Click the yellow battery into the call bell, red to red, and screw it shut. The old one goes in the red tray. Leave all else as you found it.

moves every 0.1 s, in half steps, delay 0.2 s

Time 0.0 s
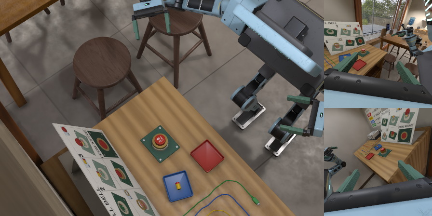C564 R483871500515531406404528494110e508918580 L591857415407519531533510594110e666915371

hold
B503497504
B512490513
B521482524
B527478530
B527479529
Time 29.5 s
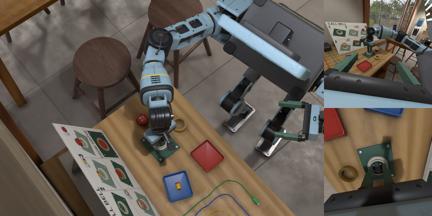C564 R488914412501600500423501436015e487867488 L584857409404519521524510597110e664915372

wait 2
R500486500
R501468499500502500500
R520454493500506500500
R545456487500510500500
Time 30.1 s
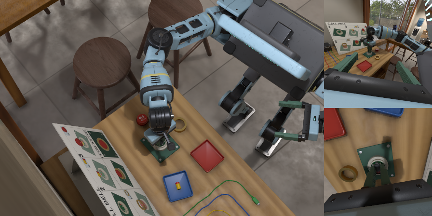C564 R488911412501600500423501437014e488866488 L584857409404519521524510597110e664915372

R568472480500512500500
R582490475500512500500
R588500473500512500500e530486468
R591500470500512500500e535486467
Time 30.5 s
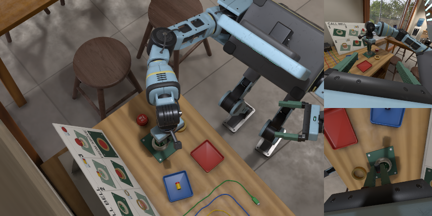C564 R502904408501600500418501443014e492862483 L584857409404519521524510597110e664915372

R591500470499512499500e538488461
R590502472499512499500
R582510475500512500500
R572514479500510500500
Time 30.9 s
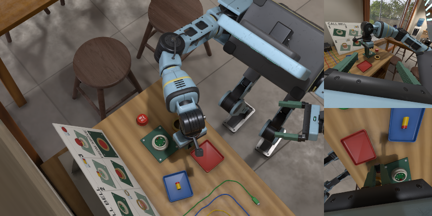C564 R519904403501600500413501450014e500859475 L584857409404519521524510597110e664915372

R545522487500506500500
R519526494499504499500
R503518497
R500506500
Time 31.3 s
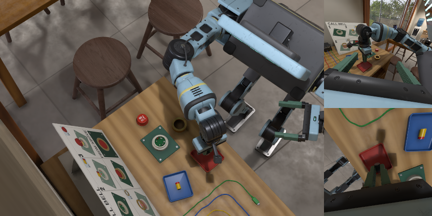C564 R532908399501600500410501456014e505861471 L584857409404519521524510597110e664915372

hold
R500500500
R500504500
R500520500
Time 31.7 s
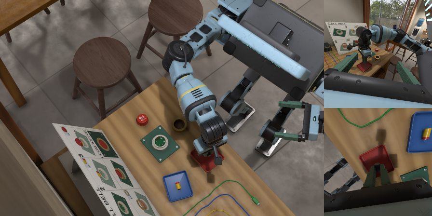C564 R532910399502600500410501456014e505861471 L584857409404519521524510597110e664915372

R500536500
R500540500
R500534500
R500520500
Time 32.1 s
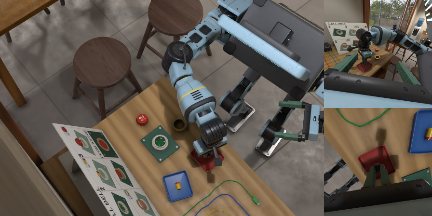C564 R532915399502600500410501456014e503864470 L584857409404519521524510597110e664915372

hold
hold
R500500500
hold
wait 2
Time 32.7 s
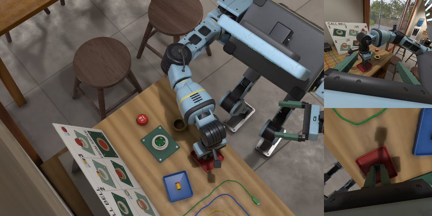C564 R532918399502600500410501456014e503865470 L584857409404519521524510597110e664915372

R500502500500500500516
hold
hold
hold
R500498500
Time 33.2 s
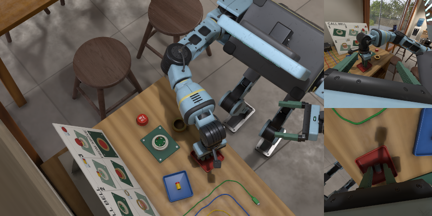C564 R532918399502600500410501456030e503865470 L584857409404519521524510597110e664915372

R500484500
R499468499500500500505
R491450490490504498500
R478440475480508496508
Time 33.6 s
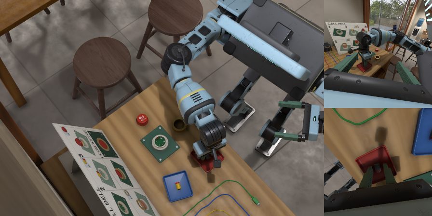C564 R532913398502600499410501457035e504864470 L584857409404519521524510597110e664915372

R456448453469510492500
R439470434464512489507
R427484423461514486500
R424488423461514486507
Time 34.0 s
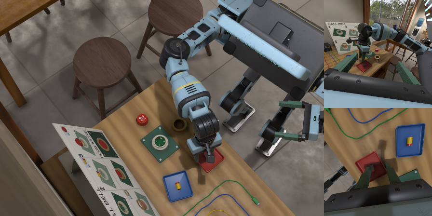C564 R523904389506598479407498463050e500862474 L584857409404519521524510597110e664915372

R427490426461512486500
R433496431463512485500
R452510449472508490500
R476524473483504493500
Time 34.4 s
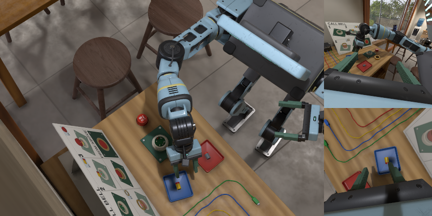C564 R506902372514586451403500474057e497869475 L584857409404519521523510597110e664915372

R494522490492502497500
hold
R500502500
hold
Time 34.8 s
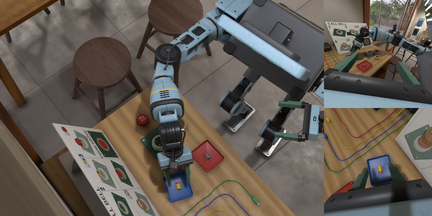C564 R505906370515583446403501475057e495873475 L584857409404519521524510597110e664915372

R500502500500500500487
R500514497
R500530494500498500486
R500542494500496500500
R500544494500496500500
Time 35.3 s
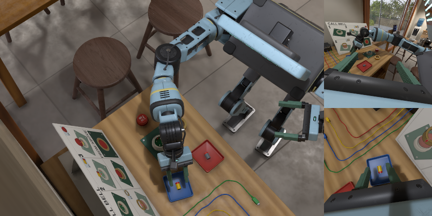C564 R505909369515583446403501475036e495875475 L584857409404519521524510597110e664915372

R500538497
R501530499
R500518500
hold
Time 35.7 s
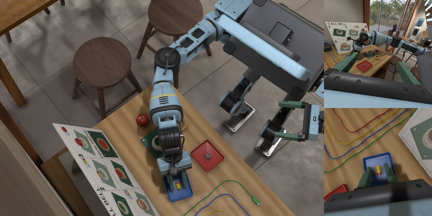C564 R505916368516583446404501473036e495879474 L584857409404519521524510597110e664915372

hold
R500498500500500500471
hold
hold
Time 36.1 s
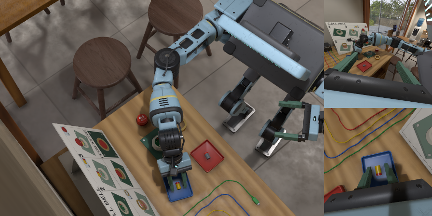C564 R505918369516583446404501473034e495880474 L584857409404519521524510597110e664915372

R500500500
hold
hold
R500480500
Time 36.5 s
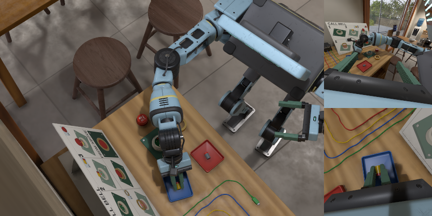C564 R505918368516583446404501473014e495880474 L584857409404519521524510597110e664915372

R500460503500498500500
R496444514500492500500e498468507
R491442532501486499500
R478456560503482500500
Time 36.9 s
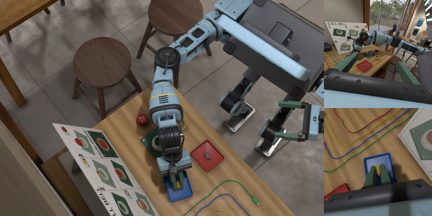C564 R504909370518583447405501469014e495876475 L584857409404519521524510597110e664915372

R471478582501478501500
R466490591500476500500
R466494594501476499500
R466496594501476499500
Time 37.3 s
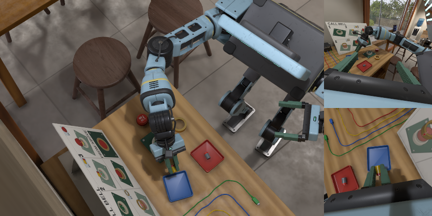C564 R499904385524583450410500457014e486874488 L584857409404519521524510597110e664915372

R467496593500476497500
R471506585500476497500
R474518573501480499500
R484526546501486499500
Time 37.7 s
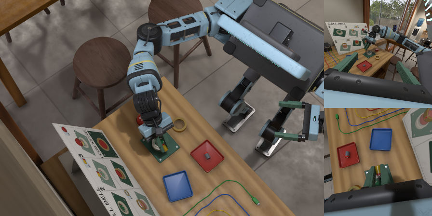C564 R491903405533583454419501442014e477877504 L584857409404519521524510597110e664915372

R495528518
R500522503500498500500
hold
hold
